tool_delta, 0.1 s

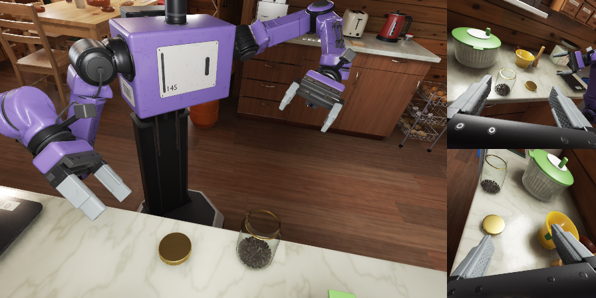R -168 361 294, 73 54 -41, -6 -55 -83, 94. L 208 274 497, -52 25 -82, -85 -18 49, 94. Camera 523, 5 62 79, 100 -9 0

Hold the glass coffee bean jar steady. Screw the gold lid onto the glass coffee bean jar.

R499495516504491492500 L487501527507496501500
